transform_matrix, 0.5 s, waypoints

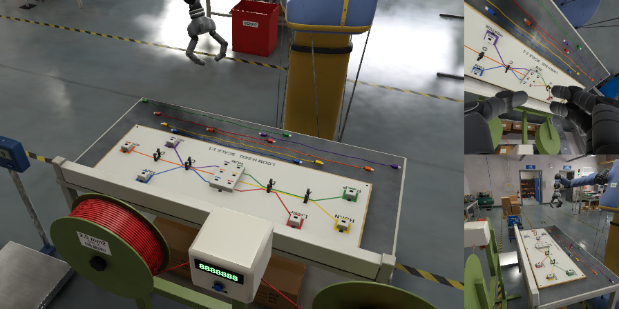R 517 -478 413, 30 32 -90, -35 91 21, 37, tips 0 -35 160, 15 25 160, -15 25 160. Base. Camera 1975 -196 1184, -76 -10 -64, -13 99 0
matrix: -0.888 -0.349 0.299 0.517 -0.253 0.914 0.317 -0.478 -0.384 0.206 -0.900 0.413; gripper: 0.037; thumb: 0.000 -0.035 0.160; index: 0.015 0.025 0.160; middle: -0.015 0.025 0.160
base: 0.000 0.000 0.000

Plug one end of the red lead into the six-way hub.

matrix: -0.761 -0.624 0.175 0.444 -0.632 0.775 0.016 -0.600 -0.146 -0.098 -0.984 0.272; gripper: 0.028; thumb: 0.000 -0.026 0.158; index: 0.015 0.024 0.160; middle: -0.015 0.024 0.160
